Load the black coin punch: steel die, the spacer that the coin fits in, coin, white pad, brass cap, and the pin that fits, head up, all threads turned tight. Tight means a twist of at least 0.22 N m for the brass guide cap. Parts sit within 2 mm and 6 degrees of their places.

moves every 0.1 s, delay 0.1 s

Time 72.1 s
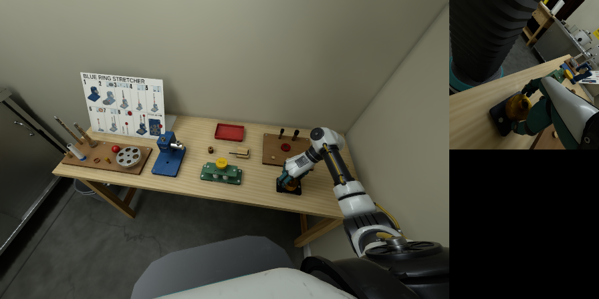C552 R568673342499600500406500465065t515507624i524587625m507587625r490540566l479539559e584615276

hold
Rt500504500i500496500m500496500
R499499500500501499500t500505500i500494500m500495500
R499499499500502499500t500505500m500495500
R499499499500503500500t499505500i500495500m500495500
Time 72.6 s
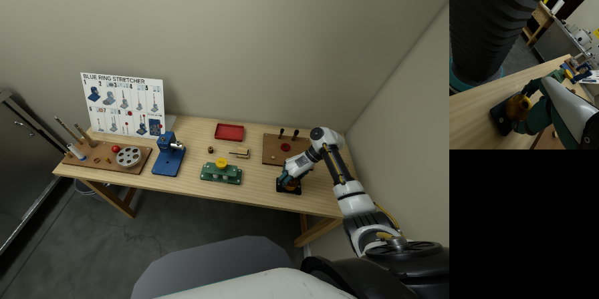C552 R568673342500600500406500466057t516511624i524582625m507583626r490540566l479539559e584615276

R500498499500509500500t500499500i500499500m500495500
R500498499500518500500t500499500m500495500
R499499499500532500500t501504500i500498500m500499499
R499499500500545500500t501510500i500495500m499496499r500500498l500500498
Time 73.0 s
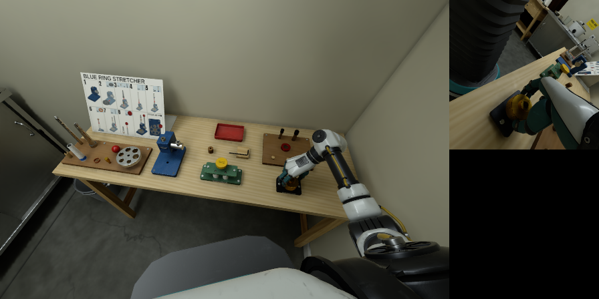C552 R568673342500600500401500486055t515510624i524581625m507580626r490540566l479539559e590614269

R500498499500549500500t501516498i499493499m499494498r500500497l501500497
R499498499501548500500m500493499r500500497
R498498499501546500500t502515498i499491499m500492498r500500497l501501497
R497498500501543500500r500500497
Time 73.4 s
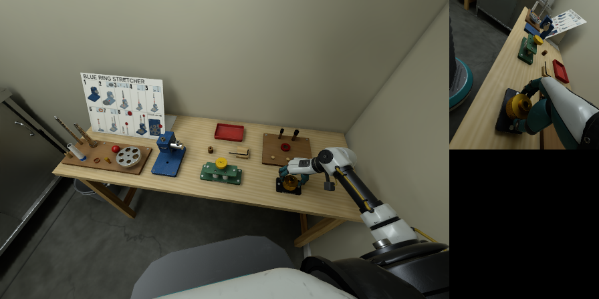C552 R568673343501600499415501553052t514513624i524580625m506579625r490540563l479539557e599610253

R497498500501543500500t503514499r500500497l500500498
R497498500501543500500t503515499m500493499r500500497l500500498
R497498500501544500500
R497498501501547500500t504516498r500501497l500501498
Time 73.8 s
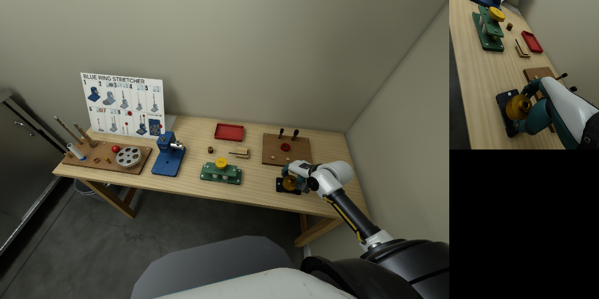C552 R568673343500600499463501593052t513512624i524579625m506578625r490540559l479540553e591618242

R497498501501550500500
R497498501500552500500
R497498502500553499500r499501499l500501499
R497498502500553499500
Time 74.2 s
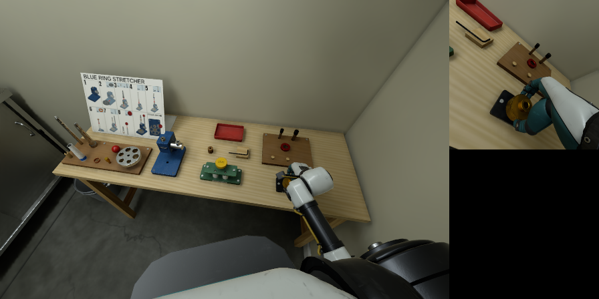C552 R569673343499600499535501594052t513512624i524579625m506578625r490541557l479541552e566630241

R497498502500554499500
R498498503500554499500t505516499r500502499
R498498503500554499500
R498498503500553500500
